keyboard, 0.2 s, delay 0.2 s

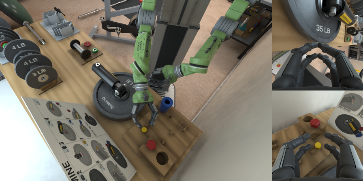R 82 577 191, 13 53 -84, -99 0 -16, 37, tips 18 -27 147, 18 26 147, -18 27 147, -18 -27 147. L 132 580 441, -67 72 19, -54 -64 54, 0, tips 18 6 146, 18 -7 146, -18 -7 146, -18 6 146. Base. Camera 653, 6 84 53, 100 -7 0

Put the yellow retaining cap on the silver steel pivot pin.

R> d1 f13 s6
